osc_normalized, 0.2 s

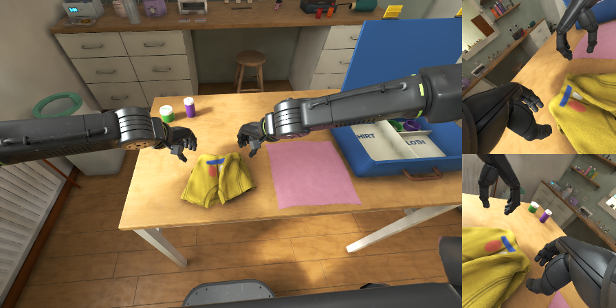R 490 -80 100, -5 10 -99, 90 44 0, 32, tips 12 17 104, 18 62 105, 3 62 106, -10 62 103, -23 64 92. L 489 91 99, -5 -10 -99, -90 44 0, 33, tips 12 -17 105, 18 -62 106, 3 -62 106, -11 -62 102, -23 -65 92. Base. Camera 129 -6 540, 62 -5 -79, -8 -100 0

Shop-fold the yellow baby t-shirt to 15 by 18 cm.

[-0.088, -0.048, 0.008, -0.008, -0.013, 0.024, 0.18, 0.000, 0.000, 0.000, 0.000, 0.006, 0.000, 0.000, 0.000, 0.000, 0.000, 0.006, 0.000, -0.006, 0.005, 0.000, -0.085, 0.044, 0.010, 0.011, -0.012, -0.020, 0.17, 0.000, 0.000, 0.000, 0.000, -0.006, 0.000, 0.000, 0.000, 0.000, 0.000, -0.009, 0.000, 0.000, 0.000, 0.000, 0.000, 0.000, 0.000]
